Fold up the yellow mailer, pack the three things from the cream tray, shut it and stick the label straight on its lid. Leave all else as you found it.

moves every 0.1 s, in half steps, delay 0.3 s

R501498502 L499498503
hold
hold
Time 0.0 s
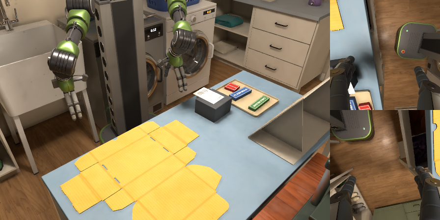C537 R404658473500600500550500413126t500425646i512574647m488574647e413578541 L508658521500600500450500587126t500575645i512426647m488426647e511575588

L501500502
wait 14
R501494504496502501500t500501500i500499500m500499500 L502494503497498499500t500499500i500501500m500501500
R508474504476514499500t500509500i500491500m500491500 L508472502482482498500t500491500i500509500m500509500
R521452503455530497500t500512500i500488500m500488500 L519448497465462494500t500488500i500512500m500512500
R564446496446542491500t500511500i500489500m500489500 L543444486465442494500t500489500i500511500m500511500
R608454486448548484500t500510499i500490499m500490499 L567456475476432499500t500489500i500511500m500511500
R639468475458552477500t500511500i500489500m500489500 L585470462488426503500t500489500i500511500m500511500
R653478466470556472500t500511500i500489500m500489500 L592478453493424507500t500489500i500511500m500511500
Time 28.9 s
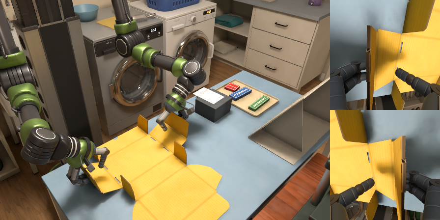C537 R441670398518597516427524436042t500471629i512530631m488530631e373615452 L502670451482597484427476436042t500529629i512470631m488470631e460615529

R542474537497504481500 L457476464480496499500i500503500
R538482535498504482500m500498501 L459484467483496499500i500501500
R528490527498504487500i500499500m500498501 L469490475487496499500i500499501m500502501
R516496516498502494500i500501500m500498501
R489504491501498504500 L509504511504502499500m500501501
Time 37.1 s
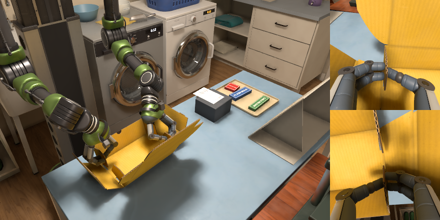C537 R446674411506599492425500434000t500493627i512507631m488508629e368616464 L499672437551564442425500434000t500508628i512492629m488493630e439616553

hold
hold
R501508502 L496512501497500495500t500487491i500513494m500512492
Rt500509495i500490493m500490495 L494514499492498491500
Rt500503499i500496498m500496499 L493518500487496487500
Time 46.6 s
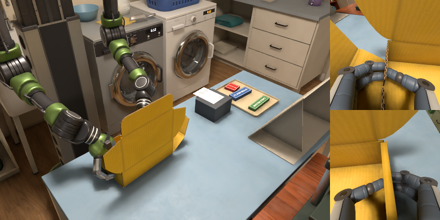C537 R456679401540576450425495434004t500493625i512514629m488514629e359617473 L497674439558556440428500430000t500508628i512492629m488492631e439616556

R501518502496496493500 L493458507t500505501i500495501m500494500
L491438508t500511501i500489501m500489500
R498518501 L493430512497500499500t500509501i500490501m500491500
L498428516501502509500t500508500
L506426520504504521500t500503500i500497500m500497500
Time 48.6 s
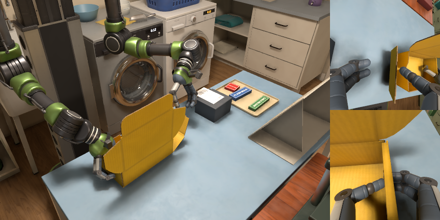C537 R456679401540576449427494432004t500493626i512514629m488513629e358617474 L517655466502580440435456438059t500539637i512462639m488462639e447617541

hold
hold
hold
hold
L499504496
L501504494
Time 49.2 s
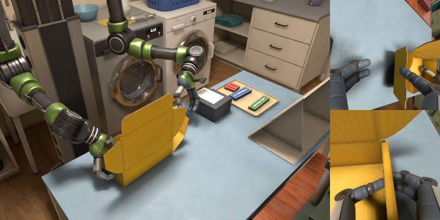C537 R456679401540576449427494432004t500493626i512514629m488513629e358617474 L519659467498578437437450440059t500539637i512462639m488462639e450617540

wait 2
L499500498
hold
L498502497
L491522489496500505500
L481544479491500511500
L470540462488498511500
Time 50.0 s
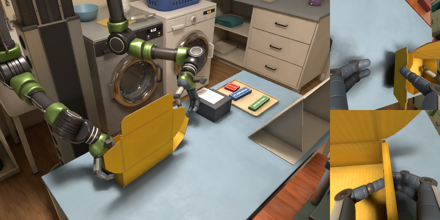C537 R456679401540576449427494432004t500493626i512514629m488513629e358617474 L519660467498578437437450440059t500539637i512462639m488462639e450617540

L463516448487498506500
L456496438491496501500
L450488435493496500500
L443490437494496499500
L440494439495496496500
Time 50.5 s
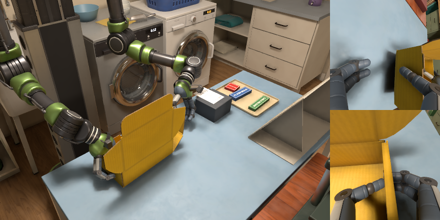C537 R456679401541576449427494432004t500493626i512514629m488513629e358617474 L513665458495572431440442444059t500539637i512462639m488462639e449617540

L438500443499496491500t500501500
L438504443502494484500
L435508442504492478500
L438512443507492474500t500499497i500502497m500502497
L455518458509494470500t500497500i500502500m500502500
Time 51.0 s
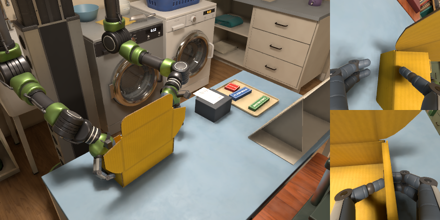C537 R456679401540576449427494432004t500493626i512514629m488513629e358617474 L501663446499571430440443443059t500538637i512462639m488462639e444617543

L478524474514496467500t500492498i500506499m500506499
L494528487517496465500t500487496i500510498m500510498
L499530491518496466500t500481492i500514495m500516495
L501526494516496470500i500513496m500517496
L502524496513498477500t500487491i500516490m500520490
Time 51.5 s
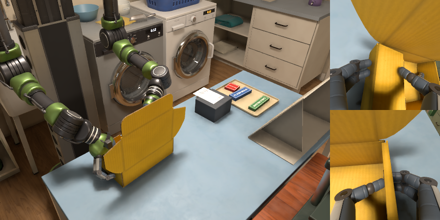C537 R456679401540576449427494432004t500493626i512514629m488513629e359617474 L492667437521575437432465436049t500532635i512468637m488464637e440616550

L501522497511500481500t500494494i500512492m500515492
L501524497511500483500t500500498i500506495m500508496
L499522498511500483500t500502502i500500501m500500501
L497522499511498483500t500504504i500500501m500499501
L500518500508500487500t500501502i500502500m500501500
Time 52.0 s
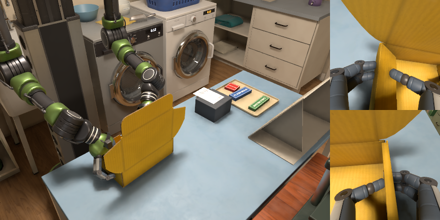C537 R457679401541576449427494432004t500493626i512514630m488514629e359617474 L494671437537575445428485432024t500517625i512477630m488474630e440616551

L504516502t500496499i500505498m500504498
L505514504503500498500t500491495i500509496m500508497
L505514504503498498500t500487492i500512495m500511496
L505512504503500498500t500488493i500512496m500510497
L503512505503500498500t500489494i500512496m500510497
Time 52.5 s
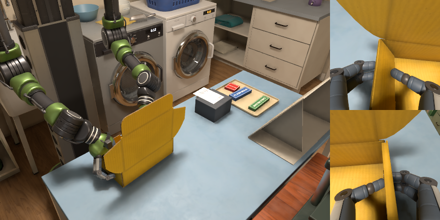C537 R456679401541576449427494432004t500493626i512514629m488513629e359617473 L494674437544574449427496432025t500518627i512476630m488475630e441616551

L504514507503500498500i500511497m500509498
L504516507504500499500t500489494
L503520505504500499500
L501524504t500488494i500509498m500506499
L501526504i500509498m500506499
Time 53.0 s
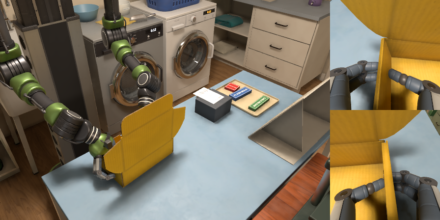C537 R456679401541576449427494432004t500493626i512514629m488513629e359617473 L496676438547573450427500431013t500513625i512483628m488482628e441616551

L501528504
L499528506t500491496i500510498m500507499
L498530504i500511497m500508498
L498534504
L498536504t500493497i500511496m500509497
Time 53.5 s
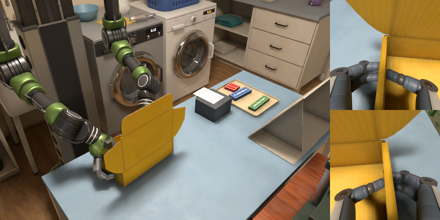C537 R456679401541576449427494432004t500493626i512514630m488513629e359617473 L496677438547573451428501431006t500508623i512484628m488484628e441616550

L498536504
hold
hold
hold
hold
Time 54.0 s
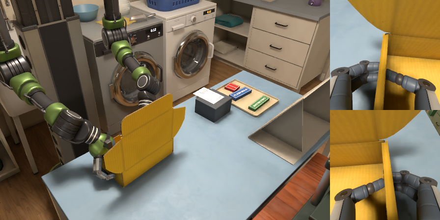C537 R456679401541576449427494432004t500493626i512514630m488513629e359617473 L496678438548575453429502430004t500506623i512485629m488485628e442616550

L498536504t500495498m500508497
L497538502t500497499i500509497m500506498
L497540502t500498500i500508498m500505499
L497540502t500499501i500507498
L498538501i500506498m500504499
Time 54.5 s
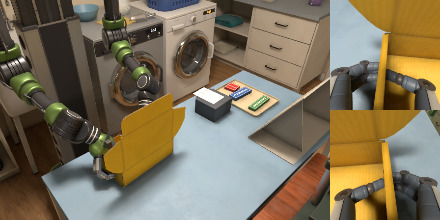C537 R456679401541576449427494432004t500493626i512514630m488513629e359617473 L496678439547575454429502430004t500506623i512485629m488485628e442617549

Lt500499501
Li500506499
Lt500500501m500503500
Li500505499
hold
